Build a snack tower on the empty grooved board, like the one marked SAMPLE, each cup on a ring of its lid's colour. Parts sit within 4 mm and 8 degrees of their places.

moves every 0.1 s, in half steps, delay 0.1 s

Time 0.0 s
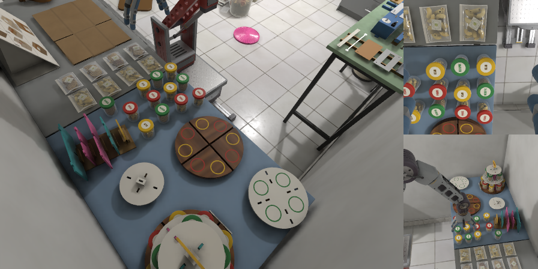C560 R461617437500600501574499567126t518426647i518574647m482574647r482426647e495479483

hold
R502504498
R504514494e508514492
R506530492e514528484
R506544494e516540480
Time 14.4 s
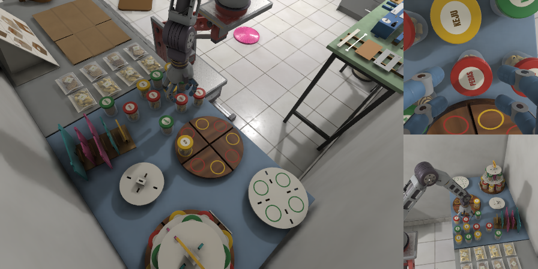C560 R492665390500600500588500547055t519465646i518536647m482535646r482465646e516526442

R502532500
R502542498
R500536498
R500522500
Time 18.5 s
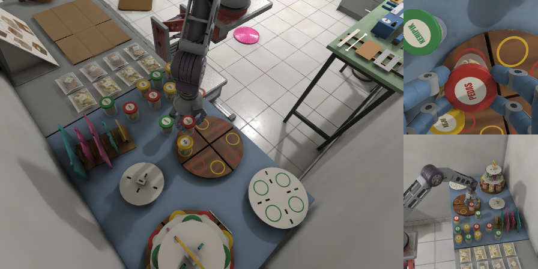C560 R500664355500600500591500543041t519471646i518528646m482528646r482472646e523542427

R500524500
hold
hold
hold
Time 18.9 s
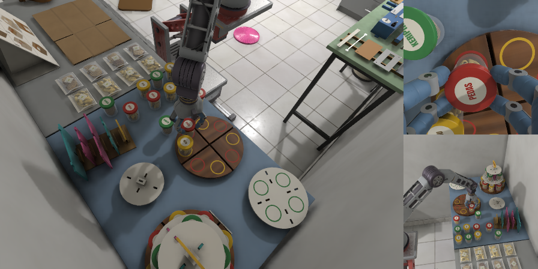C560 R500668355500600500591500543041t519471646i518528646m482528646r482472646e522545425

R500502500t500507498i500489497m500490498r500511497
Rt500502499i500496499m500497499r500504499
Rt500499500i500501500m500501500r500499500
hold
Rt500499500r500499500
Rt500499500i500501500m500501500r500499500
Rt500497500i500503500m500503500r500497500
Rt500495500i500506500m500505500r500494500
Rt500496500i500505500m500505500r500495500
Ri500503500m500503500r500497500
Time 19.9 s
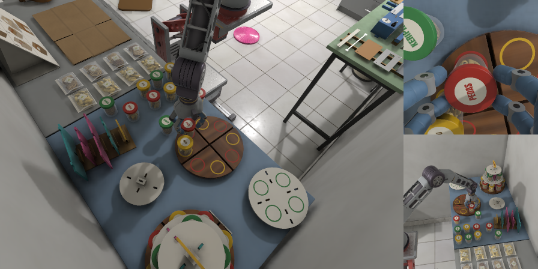C560 R500668355500600500591500543050t519467646i518533646m482532646r482468646e522545425

R500496500t499500500
R500476500
R500456506
R508450532
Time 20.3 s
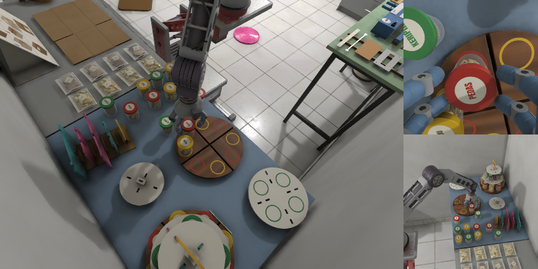C560 R500667355500600500591500543055t518465646i518535646m482535646r482465646e522544426

R516462560
R522482582
R522502592
R524514596
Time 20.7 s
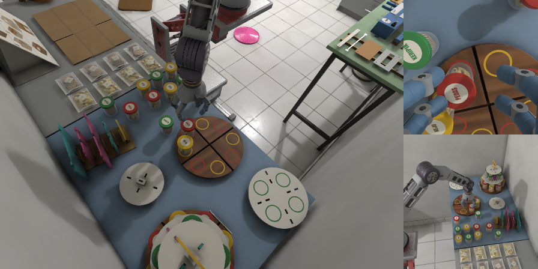C560 R503659366500600500591500543054t518465646i518535646m482535646r482465646e524532433

R524518596
R524520594502498500500
R522520590
R520516576
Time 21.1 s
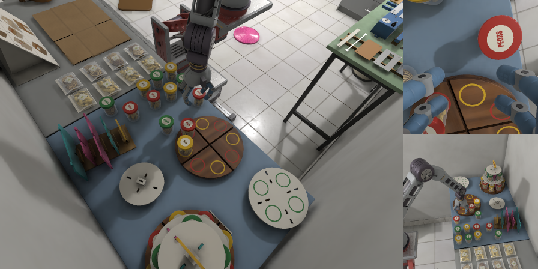C560 R507662386500600500590500543054t518465646i518535646m482535646r482465646e526524440

R516512560
R508508534
hold
R500500500
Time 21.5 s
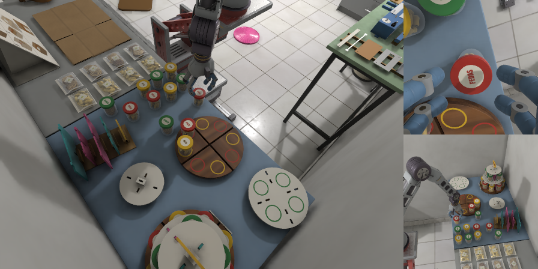C560 R511665398500600500590500543054t518465646i518535646m482535646r482465646e526520444

hold
R500502500
R500518500
R500534498
R500540498
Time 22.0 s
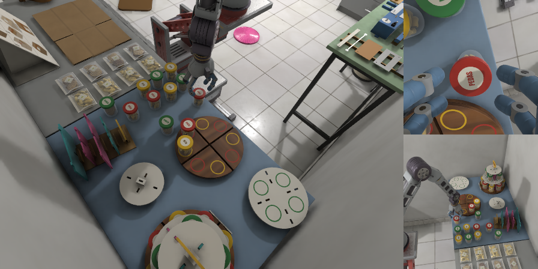C560 R511666398500600501590500543054t518465646i518535646m482535646r482465646e526521443

R500536500498500500500
R500522500
R500508500
hold
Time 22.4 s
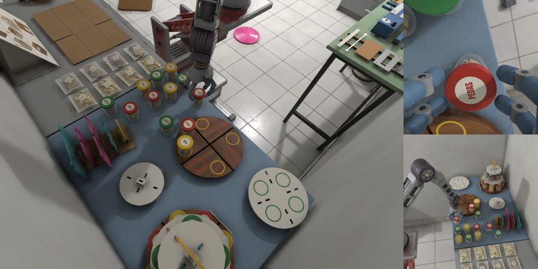C560 R511673398500600500590500543054t518465646i518535646m482535646r482465646e525525439

hold
Rt500503500i500497500m500497500r500503500
Rt500505500i500495500m500496500r500505500
Rm500496500
Rt500504500i500495500m500496500r500505500
Rt500504500i500495500m500496500r500505500
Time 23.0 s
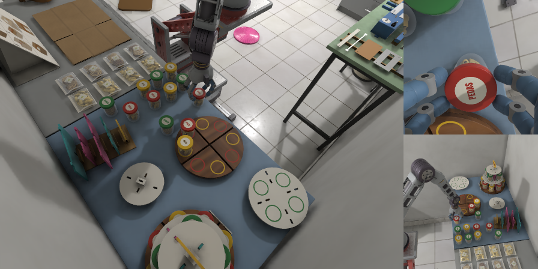C560 R511673398500600500590500543047t518469646i518532646m482532646r482469646e525525439

Rt500499500i500501500m500496500r500505500
Rt500502500i500497500m500497500r500503500
Rt500506499i500490498m500492499r500508498
Rt500511497i500484496m500486496r500514496
Ri500484496m500485496r500516495
R500490500i500485496r500515496
R500470500
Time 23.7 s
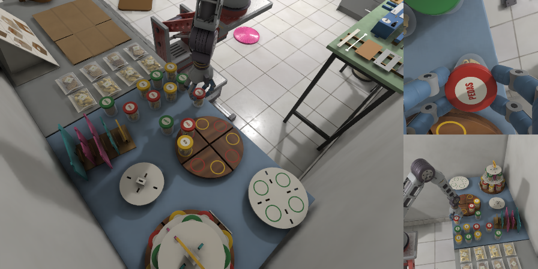C560 R511673398500600500590500543042t518471646i518529646m482528646r482472646e525525439

R506448492
R518432476500498500500
R532432454
R542442438500498500500
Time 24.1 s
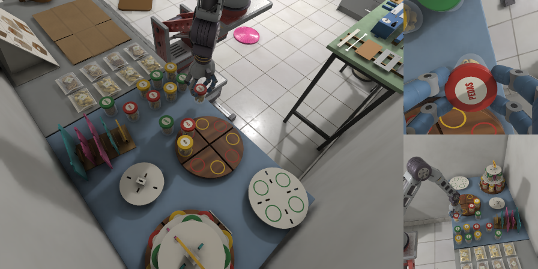C560 R512664396500600500590500544042t518471646i518529646m482528646r482472646e528520444

R550454426502496498500
R554460422
R554466420500498500500
R554468422500498500500
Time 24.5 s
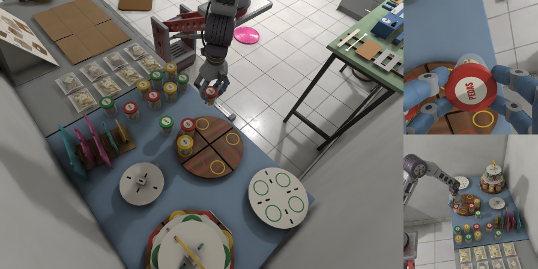C560 R522653382500600500589500546042t518471646i518529646m482528646r482472646e535519443

R548472430500496500500
R538476444
R524484462
R512492482
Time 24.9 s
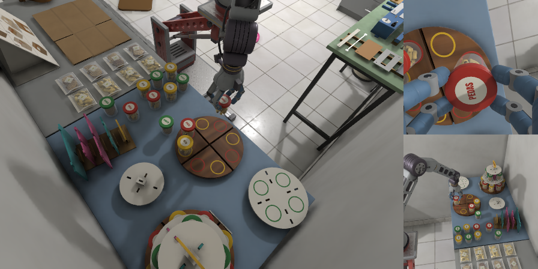C560 R532647367499600501588500547042t518471646i518529646m482528646r482472646e541522438

hold
hold
hold
R500524500
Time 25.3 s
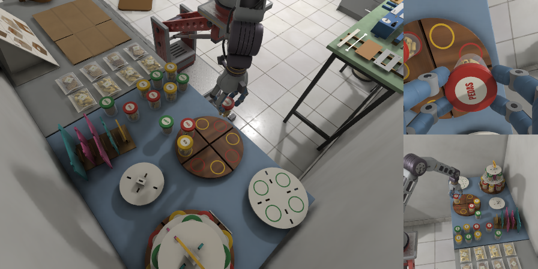C560 R533646365499600500588500547042t518471646i518529646m482528646r482472646e541523438

R500548498
R500572498
R498576500
R498570500
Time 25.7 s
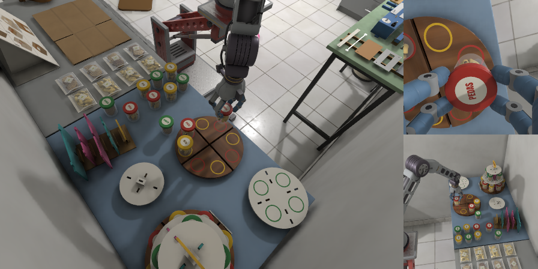C560 R533657365500600501588500547042t518471646i518529646m482528646r482472646e541527434

R500552500
R500534500
R500522500
R500512500
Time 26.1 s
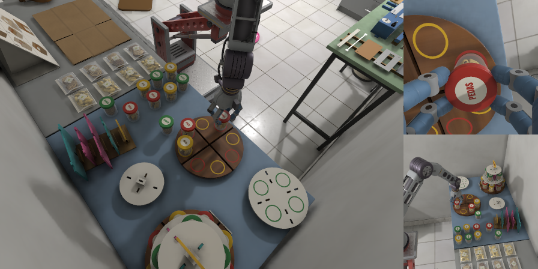C560 R533667365500600500588500547042t518471646i518529646m482528646r482472646e540534429

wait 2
Rt500505499i500492499m500493499r500507499
Rt500501500i500499500m500499500r500501500
Rt500499500i500501500m500501500r500499500
hold
Rt500499500i500501500m500501500r500499500
Rt500499500i500501500m500501500
Rt500496500i500504500m500504500r500496500
Rt500496500
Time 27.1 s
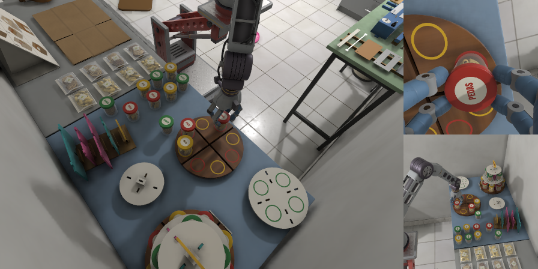C560 R533668365500600500588500547047t518469646i518531647m482530646r482470646e540534428

Rt500498500
Rt500499500i500501500r500498500
R498484500m500501500
R498458502
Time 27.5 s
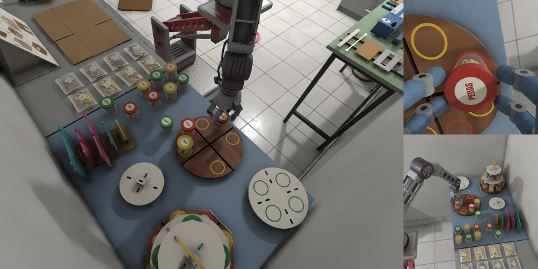C560 R533668365500600500588500547053t518466646i518535646m482534646r482466646e540534428

R476444512500504500500r500499500
R442452530500510500500
R410472546500514500500
R400490552500514500500
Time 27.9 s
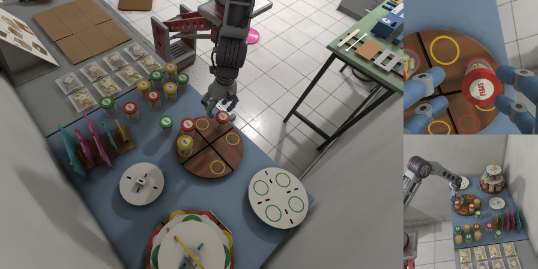C560 R525658369500600500590500543053t518466646i518535646m482534646r482466646e538528433

R396504552500516500500
R394510554500516500500
R394512554500516500500
R396512552502514500500
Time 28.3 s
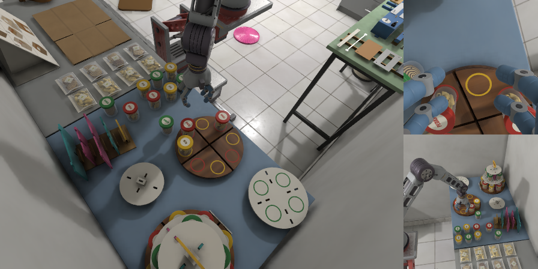C560 R504659380500600500594500533053t518466646i518535646m482534646r482466646e526525439

R396512552502514502500
R396512554500516502500
R396512554500516500500
R396512552500516500500
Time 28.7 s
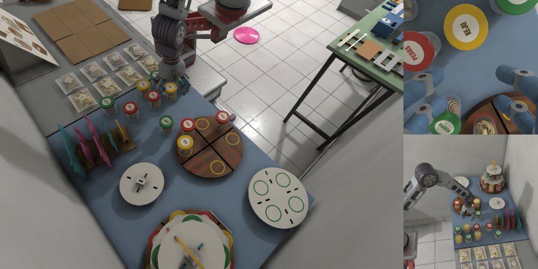C560 R482661391500600500597500522053t518466646i518535646m482534646r482466646e513525444

R396512552500516502500
R396512554500516502500
R406510550500514500500
R420508540500510500500
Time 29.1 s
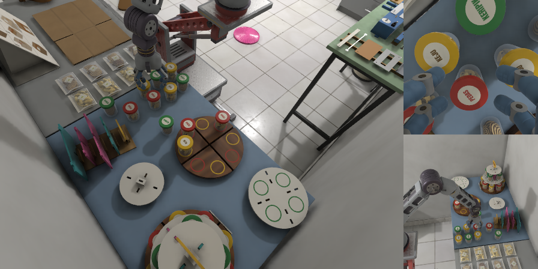C560 R464663400500600500599500513053t518466646i518535646m482534646r482466646e501528449

R446506528502508500500
R474504512
hold
R502500500500500502500
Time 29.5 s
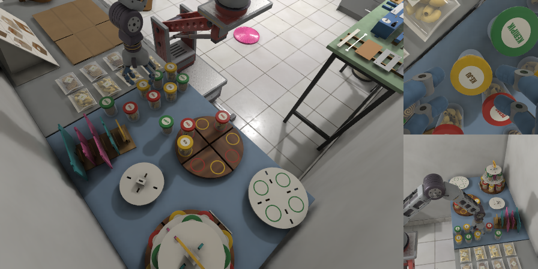C560 R452665407501600500600499507053t518466646i518535646m482534646r482466646e494530452

hold
hold
R500518500
R500534500
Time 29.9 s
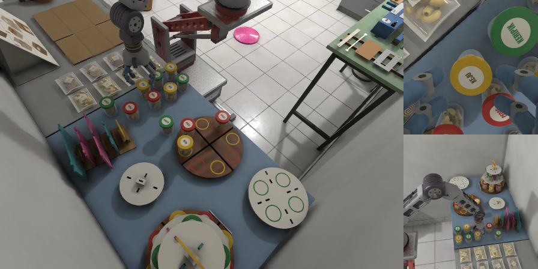C560 R452665407500600500600500507053t518466646i518535646m482534646r482466646e494530452

R500542500
R500536500
R500524500
hold
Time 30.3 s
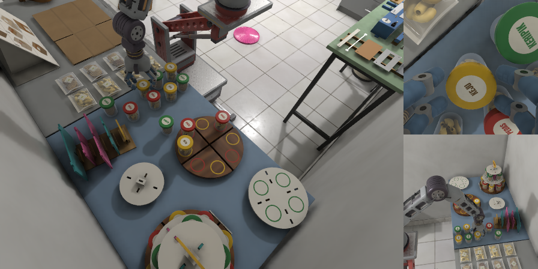C560 R452673407500600500600500507053t518466646i518535646m482534646r482466646e492534450

hold
Rt500501500i500498500m500499500r500501500
Rt500504500i500495500m500496500r500505500
hold
Rt500504500i500495500m500496500r500505500
Rt500504500i500495500m500496500r500505500
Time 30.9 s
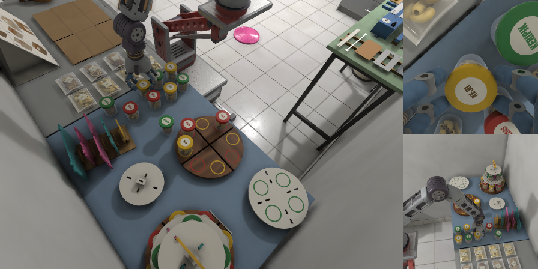C560 R452673407500600500600500507047t518468646i518531647m482532646r482469646e491535449

Rt500504500i500499500m500496500r500500501
Rt500502500i500496500r500503500
Rt500505499i500490498m500491499r500510498
Rt500510497i500484495m500486496r500516495
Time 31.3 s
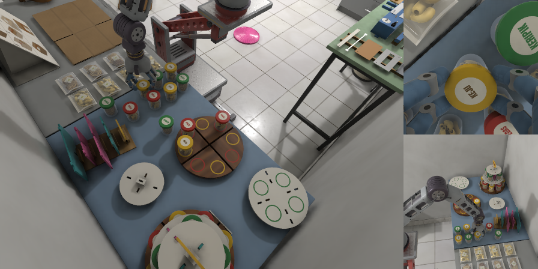C560 R452673407500600500600500507044t518470647i518530647m482530647r482470647e491535449

Rm500486496
R500496500i500485496
R500476500
R502452500
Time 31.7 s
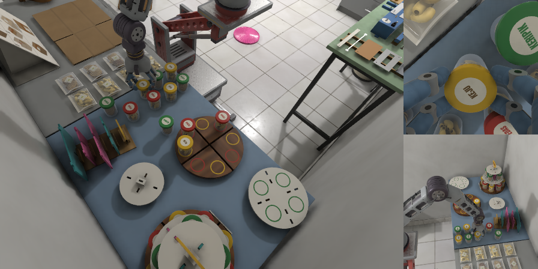C560 R452673407500600500600500507041t519471646i518528646m482528646r482472646e491535450

R508424496
R518408488
R540408476
R562424464500498500500
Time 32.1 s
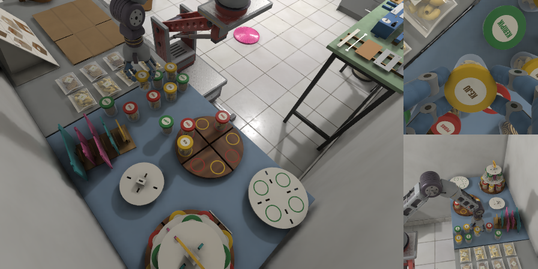C560 R454656405500600500600500507041t519471646i518528646m482528646r482472646e497526454

R580448452
R588468446
R594484442
R596490442
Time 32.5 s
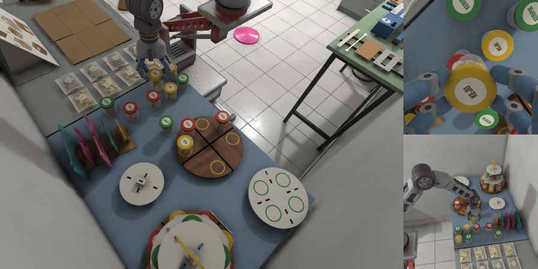C560 R471647395499600500600501508041t519471646i518528646m482528646r482472646e508519454

R596496442
R596496442
R596496442
R598494442
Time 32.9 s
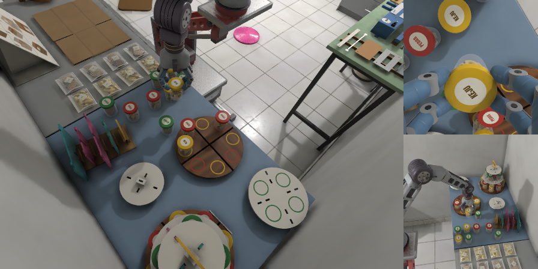C560 R491645383499600500600501507041t519471646i518528646m482528646r482472646e519519448

R596494442
R596494442
R596496442498498498500
R596496442
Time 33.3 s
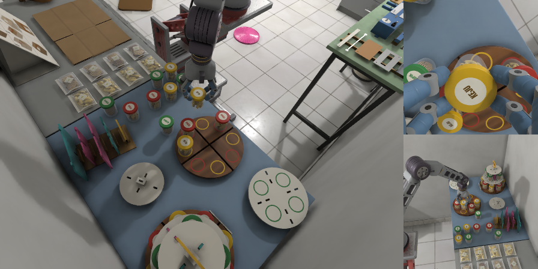C560 R511644371499600500600501508041t519471646i518528646m482528646r482472646e529521443

R596496442
R596496442
R596498444
R590502446
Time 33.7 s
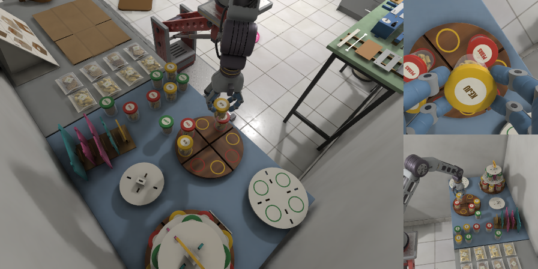C560 R530644359499600500600501508041t519471646i518528646m482528646r482472646e539524437

R574512456500498500500
R552518466
R528514482
hold
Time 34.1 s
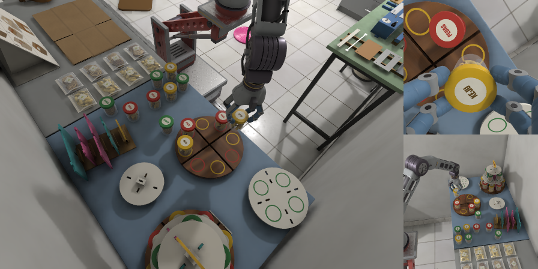C560 R544646351499600500600501509041t519471646i518528646m482528646r482472646e547531431

hold
hold
R500524502
R500550502
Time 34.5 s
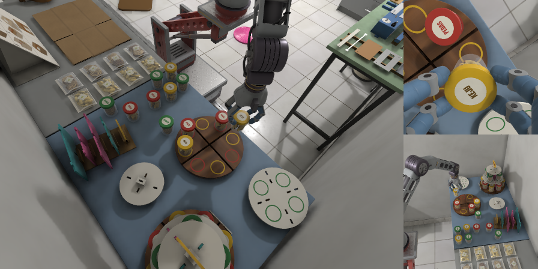C560 R545646350499600500600501509041t519471646i518528646m482528646r482472646e547531430

R500572500
R500576500
R500570500
R500554500
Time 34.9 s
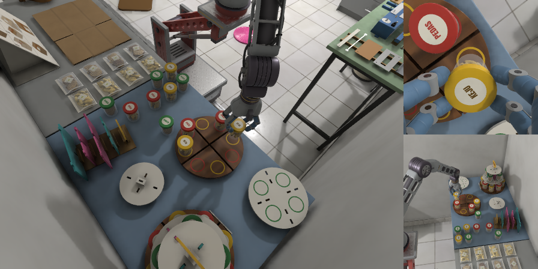C560 R545661351499600500600501509041t519471646i518528646m482528646r482472646e547537425

R500534498
R500522498
R500510500
hold
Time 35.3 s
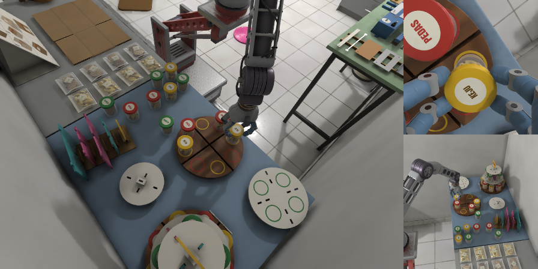C560 R545668350499600500600501509041t519471646i518528646m482528646r482472646e547542422

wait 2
Rt500505499i500493499m500493499r500507499
R500502500t500499500i500499500m500499500r500501500
Ri500501500m500501500r500499500
hold
